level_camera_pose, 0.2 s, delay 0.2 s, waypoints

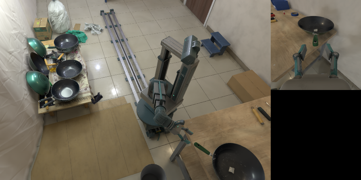R 410 1126 483, 84 32 -44, -44 -10 -89, 60. Base. Camera 1827, 4 79 61, 100 -5 0
R603781371584532456456490411060 B500500500

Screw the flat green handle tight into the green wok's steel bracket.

done
